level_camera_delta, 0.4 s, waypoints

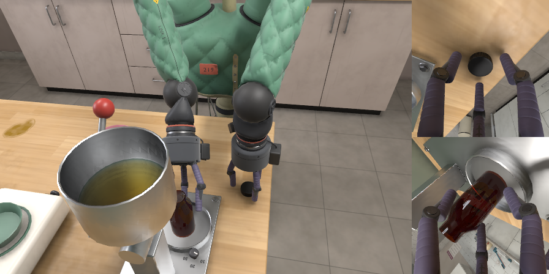R -82 540 379, -2 66 -75, 2 75 66, 73. L 69 585 464, 0 100 0, 70 0 72, 61. Camera 1488, -4 67 74, 100 6 0

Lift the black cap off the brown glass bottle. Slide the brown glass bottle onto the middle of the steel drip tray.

R501455551 L500435500500500500501
